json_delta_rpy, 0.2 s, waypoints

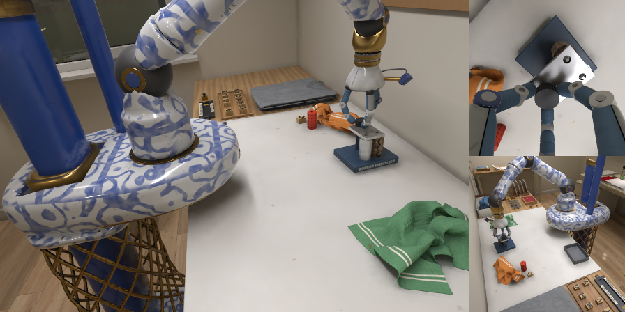R 577 88 111, 0 0 -100, -93 -37 0, 30, tips 0 -24 146, 20 12 147, -18 11 147. Base. Camera 184 -614 463, 4 87 -49, 98 -12 -13

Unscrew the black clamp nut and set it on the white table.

{"arm": {"position": {"x": 0.1, "y": 0.1, "z": 0.8}, "rotation": {"roll": -0.1, "pitch": 0.0, "yaw": -3.8}, "grip": 0.25, "thumb": {"thumb_x": 0.0, "thumb_y": -3.0, "thumb_z": -0.5}, "index": {"index_x": 2.5, "index_y": 1.0, "index_z": -0.5}, "middle": {"middle_x": -2.2, "middle_y": 1.2, "middle_z": -0.5}}, "base": {"forward": -0.1, "left": 0.1, "turn_left": 0.0}}
